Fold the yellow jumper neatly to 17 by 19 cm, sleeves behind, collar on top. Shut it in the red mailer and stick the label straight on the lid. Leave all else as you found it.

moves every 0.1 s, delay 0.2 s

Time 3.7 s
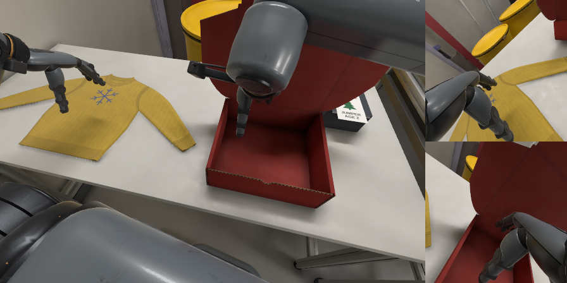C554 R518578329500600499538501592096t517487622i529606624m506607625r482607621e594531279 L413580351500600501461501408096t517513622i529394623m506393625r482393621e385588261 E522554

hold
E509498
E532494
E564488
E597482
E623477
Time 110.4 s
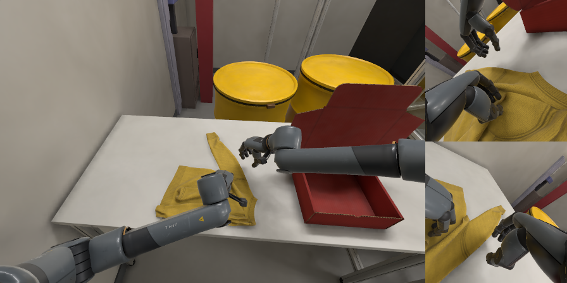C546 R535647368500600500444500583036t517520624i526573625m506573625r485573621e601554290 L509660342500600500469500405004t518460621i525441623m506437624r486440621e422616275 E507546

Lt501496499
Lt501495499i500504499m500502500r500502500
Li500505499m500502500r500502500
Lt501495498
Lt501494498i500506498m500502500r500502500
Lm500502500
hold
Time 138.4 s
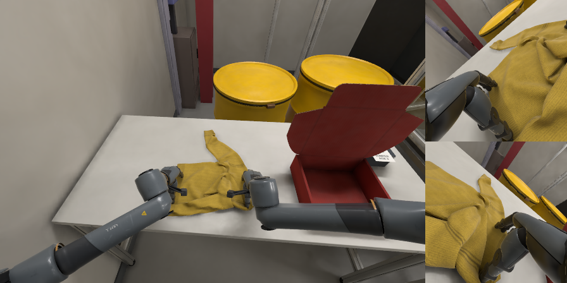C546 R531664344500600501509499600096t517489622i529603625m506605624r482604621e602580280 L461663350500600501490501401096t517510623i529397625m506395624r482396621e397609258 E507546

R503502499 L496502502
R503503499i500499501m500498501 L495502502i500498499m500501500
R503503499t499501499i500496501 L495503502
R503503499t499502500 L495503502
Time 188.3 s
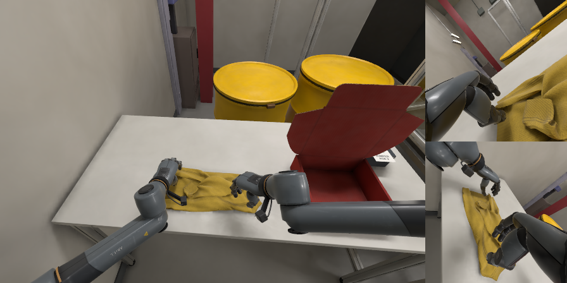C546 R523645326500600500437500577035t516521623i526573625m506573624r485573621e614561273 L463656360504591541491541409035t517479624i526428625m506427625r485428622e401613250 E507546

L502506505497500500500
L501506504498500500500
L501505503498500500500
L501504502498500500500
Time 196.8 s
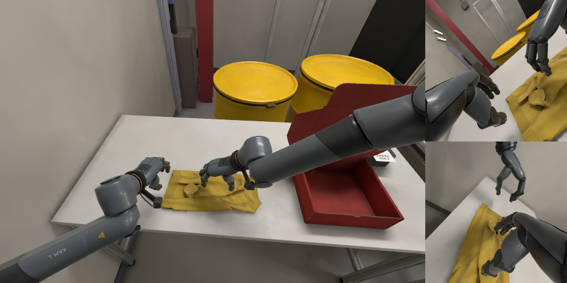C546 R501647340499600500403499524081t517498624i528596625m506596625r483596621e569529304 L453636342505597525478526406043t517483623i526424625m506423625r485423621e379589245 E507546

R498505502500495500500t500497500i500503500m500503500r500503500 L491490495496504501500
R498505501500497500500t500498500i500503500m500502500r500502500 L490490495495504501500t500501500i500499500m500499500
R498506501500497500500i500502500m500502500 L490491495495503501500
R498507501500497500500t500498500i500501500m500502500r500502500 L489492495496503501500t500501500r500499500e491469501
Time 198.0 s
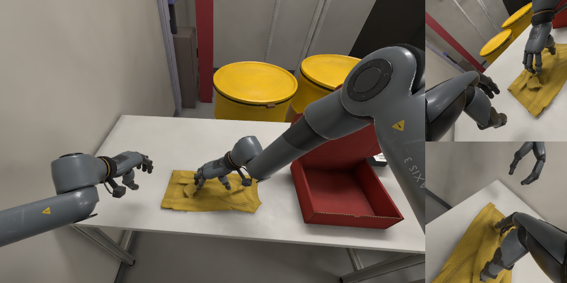C546 R499654343500600500400500509094t516491623i529602625m506603625r482603621e556532306 L441626337504600509465510407046t517485623i526422625m506422625r485422621e370558246 E507546

Rt501499500i500501500r500501500
R500502500
R500504500m500501500e505506501 L500500500
R500506500t500499500
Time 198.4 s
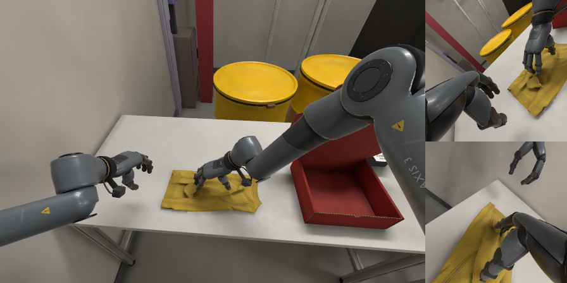C546 R499654343500600500400500510095t517491623i529602625m506603625r482603621e556533306 L441626337503600509465509407046t517485623i526422625m506422625r485422621e370558246 E507546

R500506501i500502499m500502500r500501500
R500506501500500501500
R500505500t500499500i500503499r500501500
R500505500
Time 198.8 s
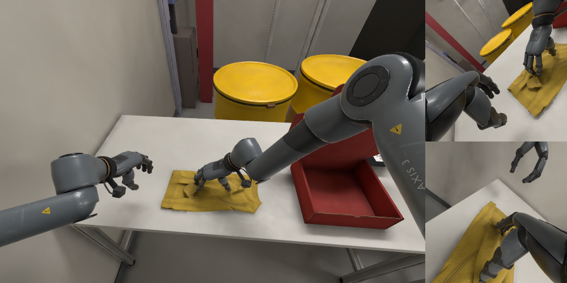C546 R499657344500600500400500509096t517490623i529601625m506604625r482604621e558536307 L441627337503600509465509407046t517485623i526422625m506422625r485422621e370558246 E507546

R500505501
R501506501t500499500i500503499m500501500r500501500
R501506501i500503499m500502500r500502500
R500505500
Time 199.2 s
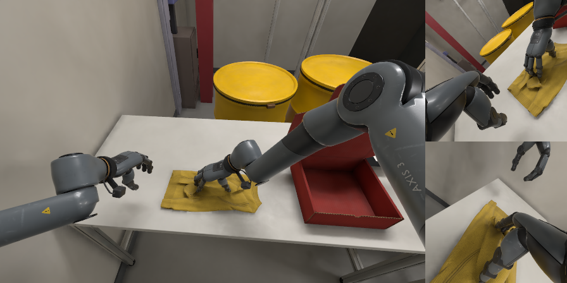C546 R499659344500600500400500509096t517489622i529603624m506605625r482605621e558538307 L441627337503600509465510407046t517485623i526422625m506422625r485422621e370558246 E507546

R500505500t500499500
R500505500t500499500
R500505500
R500503501
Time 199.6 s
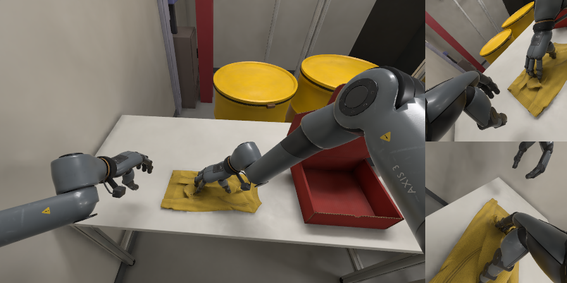C546 R499661344500600500400500510096t517488622i529606624m506607625r482607621e558541308 L441627337503600509465510407046t517485623i526422625m506422625r485422621e370558246 E507546

hold
hold
R500500499m500501500
R500500499500501500500
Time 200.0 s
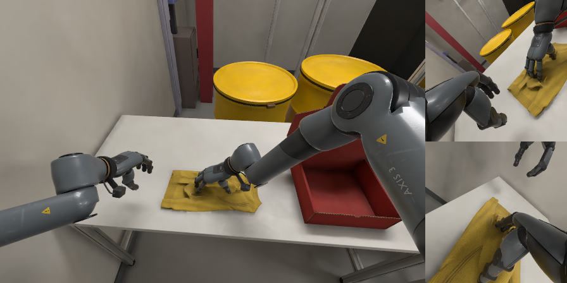C546 R499662344500600500400500510096t517487622i529606624m506607625r482607621e557541308 L441627337503600509465509407046t517485623i526422625m506422625r485422621e370558246 E507546

R500502500
R500503500
R500503500
R500503500
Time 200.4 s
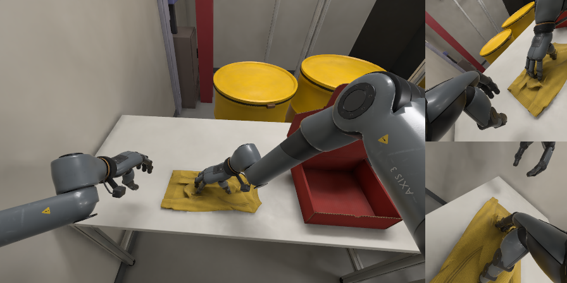C546 R499663344499600500401499510096t517487622i529606624m506607625r482607621e558542308 L441627337503600509465510407046t517485623i526422625m506422625r485422621e370558246 E507546

R500503500
hold
R501503500500502500500
R501503499500504500500
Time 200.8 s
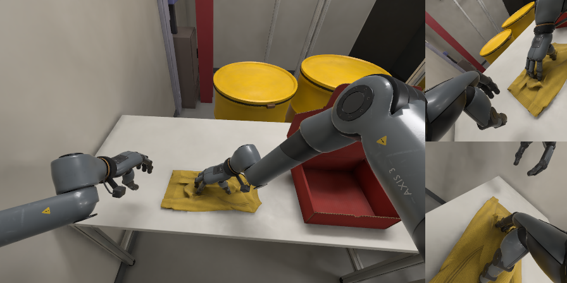C546 R499663344499600500401499510096t517487622i529606624m506607625r482607621e558543308 L441627337503600509465510407046t517485623i526422625m506422625r485422621e370558246 E507546

R501503499500505499500
R501503499500506499500
R502503499499507499500t501500500
R502504499499507500500m500499500
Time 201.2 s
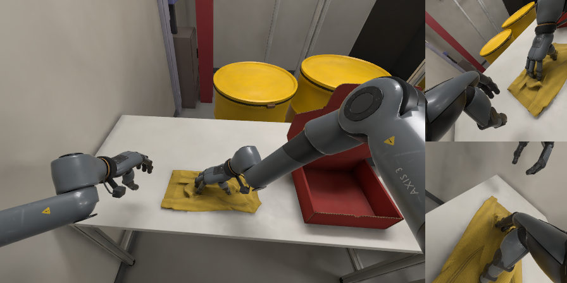C546 R499663344499600501401499516096t516487622i529606624m506608624r482607621e564544307 L441627337503600509465510407046t517485623i526422625m506422625r485422621e370558246 E507546

R502504499500508500500t502500500
R503503499500508499500m500498500
R504503499499508499500
R504504499499509499500t502501500
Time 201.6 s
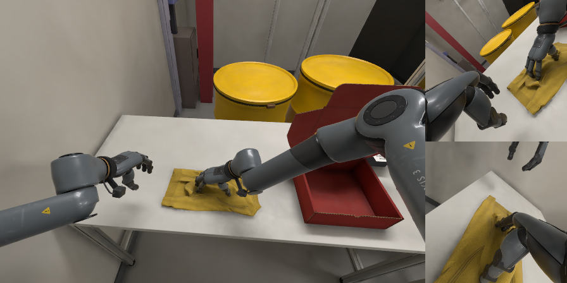C546 R499664344499600501403499526096t516486621i529606623m506608624r482607621e576552305 L441627337504600509465510407046t517485623i526422625m506422625r485422621e370558246 E507546

R503504500500509499500m500497501
R504504500500508499500
R504504499500508500500
R503504499500508500500t501502501
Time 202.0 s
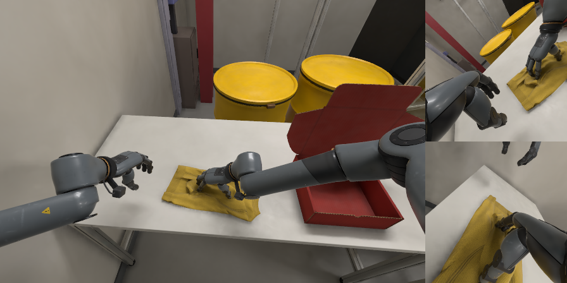C546 R500664343500600500407499537096t517487621i529606623m506608624r482607621e585563299 L441627337504600509465510407046t517485623i526422625m506422625r485422621e370558246 E507546

R503504499499508499500m500497502
R503505499499507499500t501503501m500497502
R503505499499506499500m500496502
R503505499499506499500t501503500m500496501
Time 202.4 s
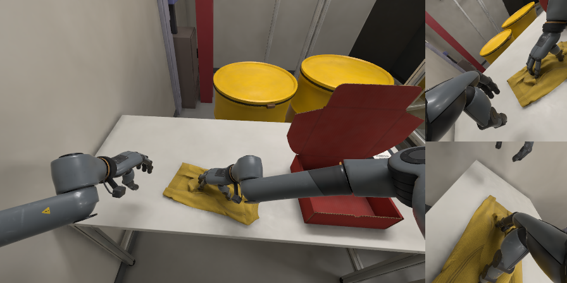C546 R500664343499600500411499546096t517488622i529606623m506608624r482607621e589570295 L441627337503600509465510407046t517485623i526422625m506422625r485422621e370558246 E507546

hold
Rm500495501
Rt501502500
Rm500495501
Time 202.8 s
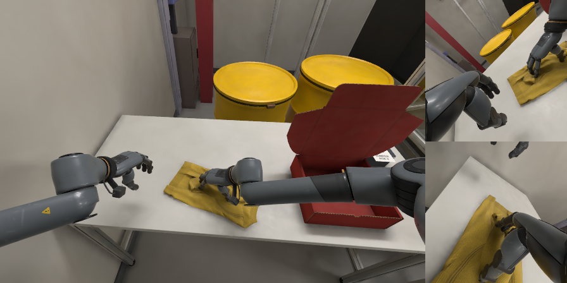C546 R500664343499600501414499551096t518490622i529606623m506608625r482607621e591572294 L441627337503600509465510407046t517485623i526422625m506422625r485422621e370558246 E507546

hold
hold
Rm500495501
hold
hold
hold
hold
hold
Rm500495501
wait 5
Rt500501501
hold
Rt500501500
hold
hold
hold
hold
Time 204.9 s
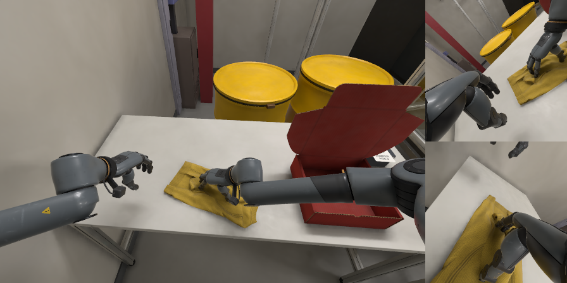C546 R500664343499600501414499551096t518491622i529606623m506607624r482607621e591572294 L441627337503600509465510407046t517485623i526422625m506422625r485422621e370558246 E507546

hold
Rt499501501
hold
Rm500496501
Rt500501500
hold
Rt500501500
R503504500499502499500
R503505500499504499500
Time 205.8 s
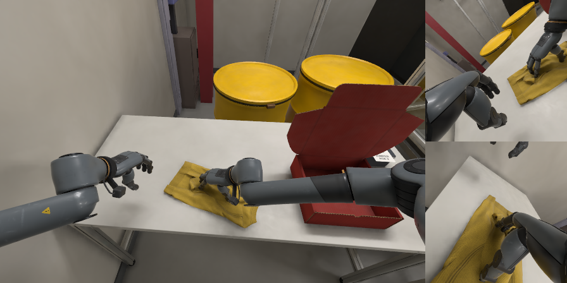C546 R500664343499600501414499551096t517491622i529606623m506607624r482607621e591572294 L441627337503600509465510407046t517485623i526422625m506422625r485422621e370558246 E507546

R503505499499505499500
R503505498499506499500
R503505499499506499500
R503505499499507499500
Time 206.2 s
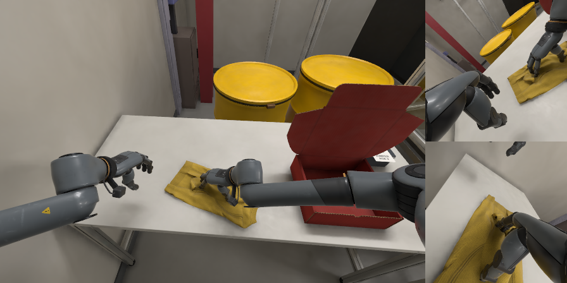C546 R501664343500600501417499556096t516491622i529606623m506607625r482607621e592575292 L441627337503600509465510407046t517485623i526422625m506422625r485422621e370558246 E507546

R504505499499508499500t502500500m500497501
R504505498499508499500
R503505498499508499500
R503505498499508499500
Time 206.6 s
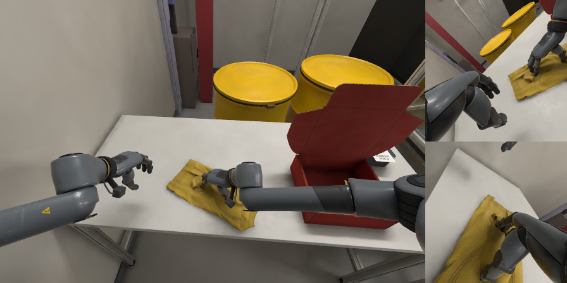C546 R501664342500600501423499564096t517491622i529606623m506607625r482607621e593579289 L441627337503600509465510407046t517485623i526422625m506422625r485422621e370558246 E507546

R503505498499508499500
R504505498499509499500
R504505498499509500500
R503505498499509500500
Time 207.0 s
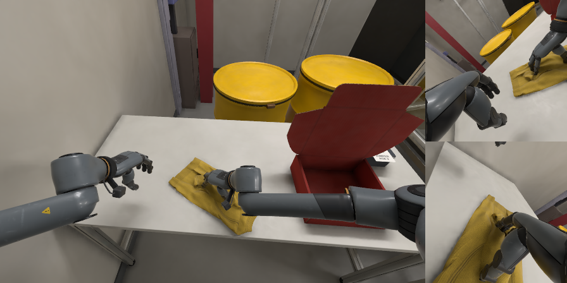C546 R502663342500600501431499572096t517491622i529606623m506607625r482607621e594583286 L441627337503600509465510407046t517485623i526422625m506422625r485422621e370558246 E507546

R503504498499510499500
R503505498499510499500
R503505498499510499500m500497501
R503505498499510499500
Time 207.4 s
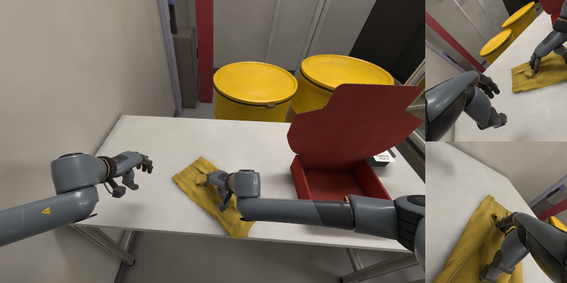C546 R502663341500600501441499581096t517491622i529606623m506607625r482607621e594587283 L441627337503600509465510407046t517485623i526422625m506422625r485422621e370558246 E507546

R503505498499510499500
R504505498499510500500t502501500
R504505498498510500500
R503505498498510499500
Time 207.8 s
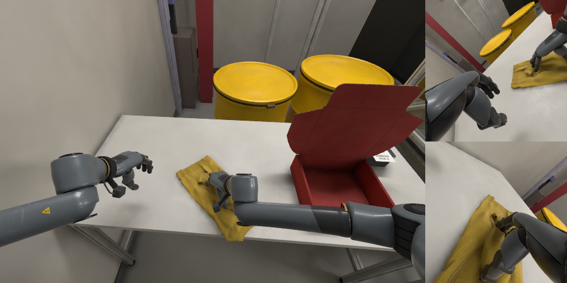C546 R503663340500600501452499588096t517491622i529606623m506607625r482607621e594591280 L441627337503600509465510407046t517485623i526422625m506422625r485422621e370558246 E507546

R503505498499510499500
R503505497499510499500
R504505497499510499500
R503505498498509500500t500500501
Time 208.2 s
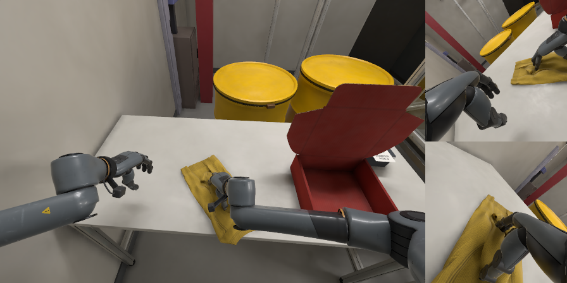C546 R504663340500600501465499594096t518492622i529606623m506607625r482607621e592594279 L441627337503600509465510407046t517485623i526422625m506422625r485422621e370558246 E507546

R503505498498509500500m500497500
R503505498499509499500
R503505497499510499500
R503505497499510500500
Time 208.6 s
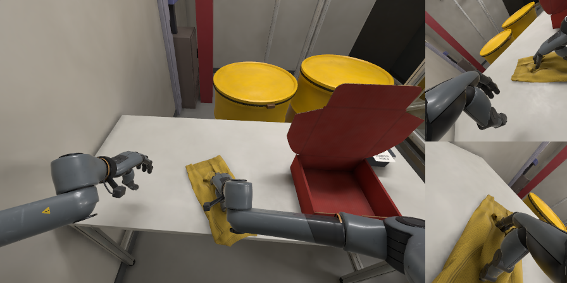C546 R504663339500600501477499597096t518492623i529606623m506607624r482607621e591597277 L441627337503600509465510407046t517485623i526422625m506422625r485422621e370558246 E507546

R503505497499509500500m500498501
R502505498499508500500t501500500m500498501
R502505498499508500500
R503505498499508500500m500498501
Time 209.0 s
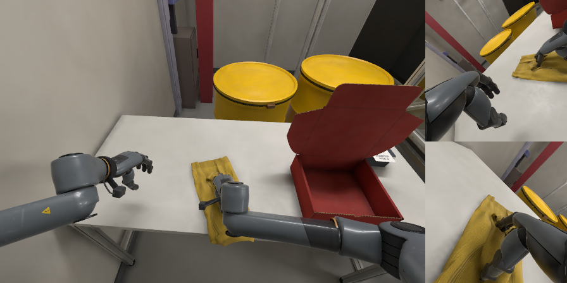C546 R505663339500600501489499599096t517491623i529606623m506607624r482607621e589600276 L441627337503600509465510407046t517485623i526422625m506422625r485422621e370558246 E507546

R503505498499508499500
R502505498499508499500
R502505498499507500500
R503505498499507500500
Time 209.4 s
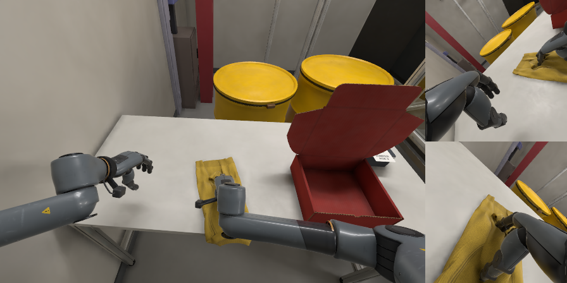C546 R505663338501600501500499600096t517492622i529606623m506607624r482607621e587602275 L441627337503600509465510407046t517485623i526422625m506422625r485422621e370558246 E507546

R503505498498507500500
R502505498498506500500
R502505499499505500500
hold
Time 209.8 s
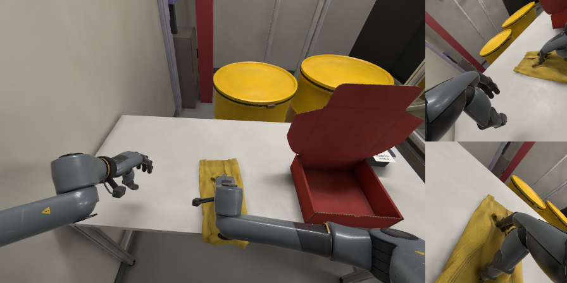C546 R506663338500600500508500600096t517492623i529606623m506608624r482607621e586603274 L441627337503600509465510407046t517485623i526422625m506422625r485422621e370558246 E507546

Rm500497501
hold
hold
hold
Rm500497501
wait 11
Rm500496501
hold
hold
hold
hold
Rt502500500
hold
hold
hold
hold
Rt501500500
hold
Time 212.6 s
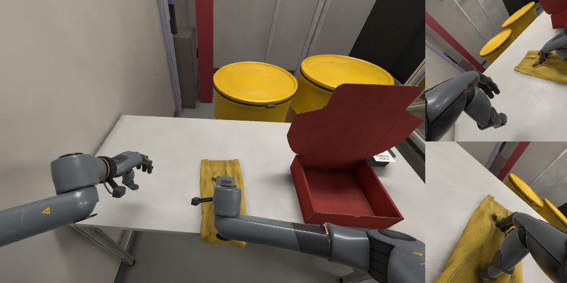C546 R506663338500600501510499599096t518491622i529606623m506607625r482607621e585604274 L441627337503600509465510407046t517485623i526422625m506422625r485422621e370558246 E507546

hold
Rt500501500m500497501
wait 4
R501505498
R501505497498502500500
R502504496498503500500
R502505495499503500500m500496501
R501505495499503500500
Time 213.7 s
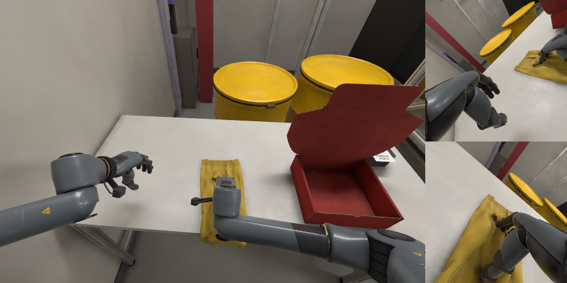C546 R506663337501600500512500599096t518492622i529606623m506608625r482607621e585604274 L441627337503600509465510407046t517485623i526422625m506422625r485422621e370558246 E507546

R501505494498503500500
R501505494498504500500
R501505494
R501505495498503500500
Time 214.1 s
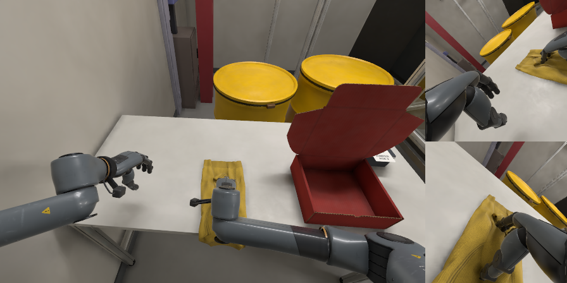C546 R506663335501600500516500599096t518492622i529606623m506608625r482607621e584605273 L441627337503600509465510407046t517485623i526422625m506422625r485422621e370558246 E507546

R501505495
R501505496499502500500
Rm500495501
hold
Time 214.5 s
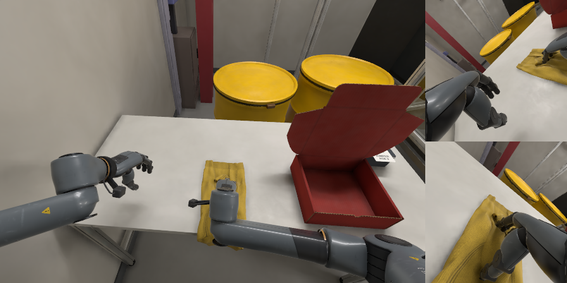C546 R506663334501600500519499598096t518492622i529606623m506608625r482607621e584606272 L441627337503600509465510407046t517485623i526422625m506422625r485422621e370558246 E507546

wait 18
Rm500495501
hold
hold
hold
hold
hold
hold
Rm500496501
hold
hold
hold
hold
hold
hold
hold
hold
hold
hold
hold
hold
Rm500496502
hold
hold
Rm500496501
R501505499498500501500
Rt499500500
hold
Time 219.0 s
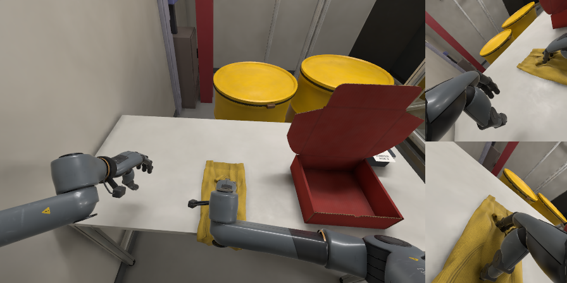C546 R506663334501600500520499598096t518492622i529606623m506607625r482607621e584606272 L441627337503600509465510407046t517485623i526422625m506422625r485422621e370558246 E507546

hold
Rm500497500
hold
Rt501500500
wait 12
Rm500496502
hold
R501502499 L502501500t500501500i500499500m500499500r500499500
R501498499 L505502499501499498500
R501493499 L508503498502498497500t500502500i500498500m500498500r500498500
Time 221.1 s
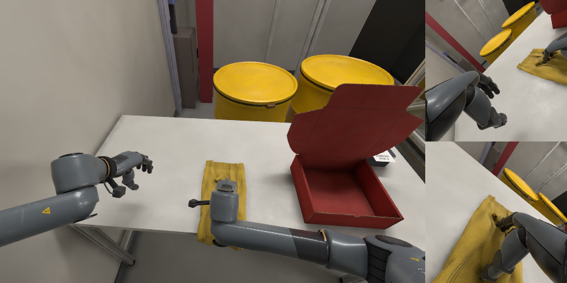C546 R506663334500600500519500598096t518492622i529606623m506607625r482607621e584606272 L441627337503600509465510407046t517485623i526422625m506422625r485421621e370559246 E507546

R501488499t500499500m500498500 L510504496503498497500r500499500
R500484500t499497500m500500499 L512503496503498497500t500502500i500498500m500498500r500498500
R500482500t499496500m500503499 L513504495504497496500
R501482500501500500500t499498500i500499500m500502499r500499500 L514505495504497495500t500502500i500498500m500498500r500498500
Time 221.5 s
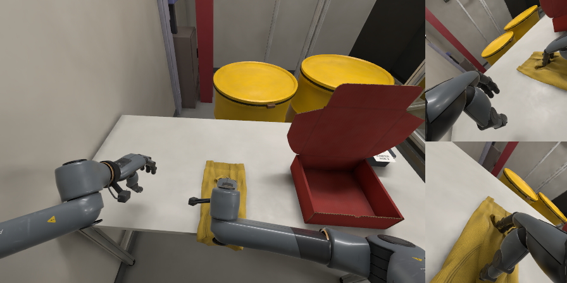C546 R506658333500600499520501598096t518491622i529606623m506604626r482607621e585605272 L445628335507599513468514406050t517486623i527420625m506420625r484420621e371567243 E507546

R502481499504499501500t500499500e508494501 L515506494504497495500t500502500i500498500r500498500
R504482497506497502500t500502501i500498501m500498500r500497500 L516505494504497495500t500503500i500497500m500497500r500497500
R508483495508496503500m500498500 L516505494504498495500m500498500r500498500
R512484493509496504500t500503501i500497501m500496500r500496500 L516506494504498495500t500503500i500497500m500497500r500498500
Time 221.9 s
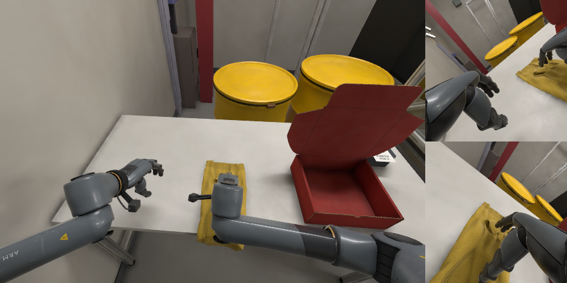C546 R507650333498600504518496598096t517489622i529605624m506605625r482605621e588603272 L452630333514597519474522406054t516489623i527418625m506418625r484417621e375579238 E507546

R515485491509496504500i500497501 L515506495504497495500
R517487490509497503500t500503501i500496501m500497500r500497500 L513505495504497495500t500502500i500498500m500498500r500498500
R517489490508497503500t500506502i500497501m500501500 L512505495504498496500
R515491490507497503500t500502500i500498500m500498500e522488484 L511504496503498497500t500502500i500499500m500499500r500498500
